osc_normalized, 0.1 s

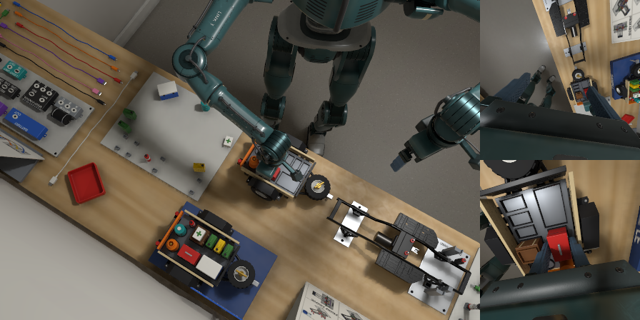R 488 -126 942, -1 -1 -100, 92 -40 -1, 37. L 516 187 1269, 0 0 -100, 57 -82 0, 110. Base. Camera 880 -163 2172, -32 -4 -95, -13 99 0

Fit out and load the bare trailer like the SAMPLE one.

[0.000, 0.000, 0.000, 0.000, 0.000, 0.000, 0.13, 0.000, 0.000, 0.000, 0.000, 0.000, 0.000, -1.00, 0.000, 0.000, 0.000]
